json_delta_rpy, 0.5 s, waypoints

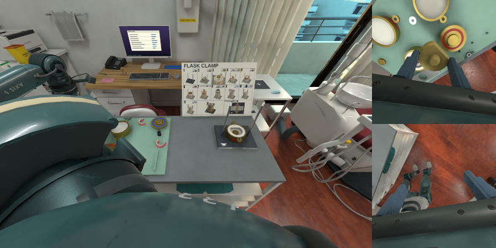R 373 -303 475, 0 0 -100, 0 -100 0, 110. L 115 619 184, 0 1 -100, -18 -98 -1, 56. Base. Head 42 45. Camera 90 55 545, 52 47 -71, 67 -74 0

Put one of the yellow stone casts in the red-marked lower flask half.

{"right": {"position": {"x": -0.2, "y": 0.3, "z": 0.4}, "rotation": {"roll": 0.0, "pitch": -0.1, "yaw": 0.0}}, "left": {"position": {"x": 130.4, "y": -123.8, "z": 36.2}, "rotation": {"roll": -0.6, "pitch": -0.4, "yaw": 25.1}, "grip": 0.45}, "base": {"forward": 0.0, "left": -0.1, "turn_left": 0.0}}
